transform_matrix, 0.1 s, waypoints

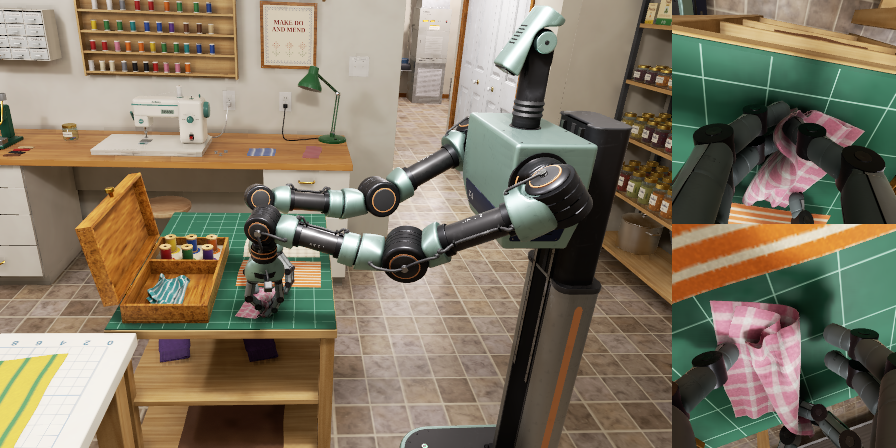R 630 -50 887, -13 24 -96, -95 25 19, 65, tips 0 -44 145, 12 38 147, -12 40 147. L 639 48 887, 0 -12 -99, 99 11 -1, 0, tips 0 7 146, 12 -4 148, -12 -4 146. Base. Camera 570 1143 1582, -8 -92 -40, -100 7 3
right matrix: -0.286 -0.949 -0.132 0.630 -0.938 0.249 0.241 -0.050 -0.196 0.193 -0.962 0.887; gripper: 0.065; thumb: 0.000 -0.044 0.145; index: 0.012 0.038 0.147; middle: -0.012 0.040 0.147
left matrix: -0.107 0.994 -0.001 0.639 0.987 0.106 -0.118 0.048 -0.117 -0.013 -0.993 0.887; gripper: 0.000; thumb: 0.000 0.007 0.146; index: 0.012 -0.004 0.148; middle: -0.012 -0.004 0.146
base: 0.000 0.000 0.000

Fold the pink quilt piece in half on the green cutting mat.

right matrix: -0.295 -0.949 -0.114 0.633 -0.937 0.264 0.231 -0.047 -0.189 0.175 -0.966 0.885; gripper: 0.053; thumb: 0.000 -0.037 0.145; index: 0.012 0.031 0.147; middle: -0.012 0.033 0.147
left matrix: -0.107 0.994 0.000 0.639 0.987 0.106 -0.118 0.048 -0.117 -0.013 -0.993 0.887; thumb: 0.000 -0.008 0.139; index: 0.012 0.010 0.141; middle: -0.012 0.006 0.142
